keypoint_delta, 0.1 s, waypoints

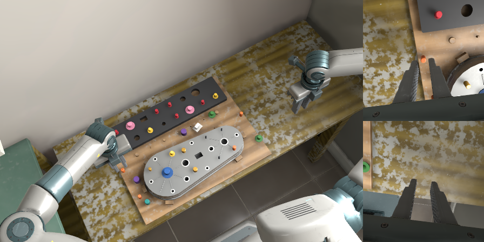R 332 1178 625, 0 100 0, 88 0 48, 28. L -311 1220 438, 0 100 0, 88 0 48, 22. Base. Camera 1292, -7 89 44, 100 8 0

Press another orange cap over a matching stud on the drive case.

R501501500499500500499500500 L500539501500499498500499498 B501500500
